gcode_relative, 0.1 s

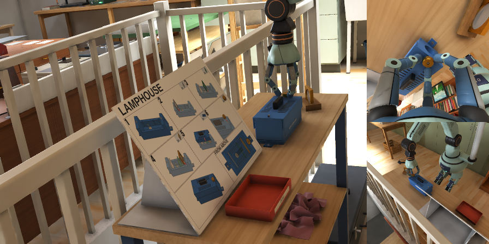R 470 8 94, -1 1 -100, -97 -23 1, 29, tips 0 -22 146, 20 11 146, -19 11 146. Base. Camera 12 1350 521, 50 -80 -33, -87 -48 -13

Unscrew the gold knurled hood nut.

G91 G1 X0.0 Y0.0 Z0.0 A0.0 B0.0 C1.0 S23.7
M100 (thumb) 0.0 5.1 0.0
M100 (index) -2.2 -2.1 0.1
M100 (middle) 4.1 -2.1 0.0
